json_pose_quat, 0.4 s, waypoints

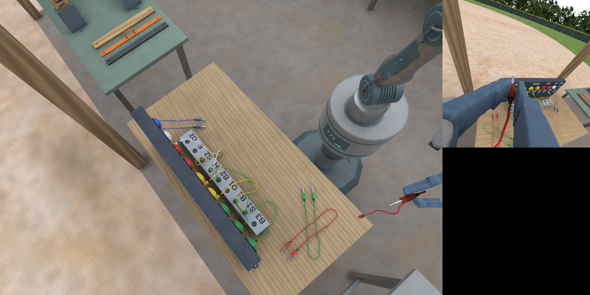R 476 278 726, 84 -34 -42, -38 -93 0, 11. Base. Camera 836 157 1382, -15 -33 -93, -78 61 -9
{"arm": {"position": [0.476, 0.278, 0.726], "rotation": [0.104, 0.828, -0.162, 0.527], "gripper": 0.011}, "base": [0.000, 0.000, 0.000]}

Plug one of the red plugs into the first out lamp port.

{"arm": {"gripper": 0.000}}
